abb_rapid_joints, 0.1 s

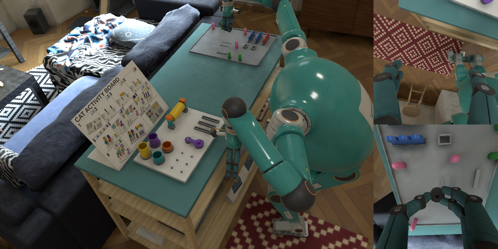R joints 101 102 -67 65 101 -96 -88, 488 -620 897, 1 -1 -100, 22 98 0, 15, tips 0 -16 144, 12 18 146, -12 13 146. L joints 136 132 -61 135 -47 114 -46, 241 378 1007, 0 0 -100, 0 -100 0, 126, tips 0 75 145, 12 -74 147, -12 -74 147. Torso joints 328. Base. Camera 75 1052 1923, 30 -62 -72, -94 -29 -14
T_ROB_R: MoveAbsJ [101.4,102.1,-67.4,64.5,101.1,-95.5,-88.2], vmax, fine, tool0;
T_ROB_R: g_MoveTo 14.8;
T_ROB_R: Set_thumb [0.0,-16.2,144.5];
T_ROB_R: Set_index [11.5,18.2,146.5];
T_ROB_R: Set_middle [-11.5,13.1,145.6];
T_ROB_L: MoveAbsJ [135.5,131.7,-60.6,135.4,-47.4,114.4,-46.4], vmax, fine, tool0;
T_ROB_L: g_MoveTo 126.1;
T_ROB_L: Set_thumb [0.0,75.1,145.4];
T_ROB_L: Set_index [11.5,-74.0,146.6];
T_ROB_L: Set_middle [-11.5,-74.0,146.6];
Set_torso [327.5];
Set_base [0.0,0.0,0.0];

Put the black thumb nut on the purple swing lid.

T_ROB_R: MoveAbsJ [101.1,104.1,-64.9,78.2,102.9,-95.7,-84.2], vmax, fine, tool0;
T_ROB_R: g_MoveTo 0.0;
T_ROB_R: Set_thumb [0.0,0.2,137.6];
T_ROB_R: Set_index [11.5,2.4,140.8];
T_ROB_R: Set_middle [-11.5,2.3,141.3];
Set_base [0.0,0.1,0.0];
